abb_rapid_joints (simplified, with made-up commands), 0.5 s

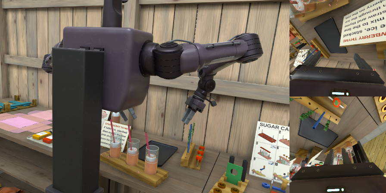R joints 110 47 -125 99 -63 35 8, 441 -192 251, -28 33 -90, -73 -68 -3, 26. L joints 57 65 -76 111 -49 -1 102, 466 151 186, 21 -53 -82, 47 79 -39, 110. Torso joints 870. Base. Camera -614 -506 570, 87 46 -19, 48 -88 7
T_ROB_R: MoveAbsJ [109.8,47.1,-124.7,98.5,-63.2,35.5,8.2], v10, fine, tool0;
T_ROB_R: g_MoveTo 25.6;
T_ROB_L: MoveAbsJ [56.8,64.8,-75.5,110.6,-48.7,-1.0,101.5], v10, fine, tool0;
T_ROB_L: g_MoveTo 109.9;
Set_torso [870.1];
Set_base [0.0,0.0,0.0];

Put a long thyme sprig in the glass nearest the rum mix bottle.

T_ROB_R: MoveAbsJ [100.0,39.1,-122.0,69.2,-61.6,44.4,11.4], v300, fine, tool0;
T_ROB_L: MoveAbsJ [56.8,64.9,-75.6,110.5,-48.6,-1.0,101.4], v10, fine, tool0;
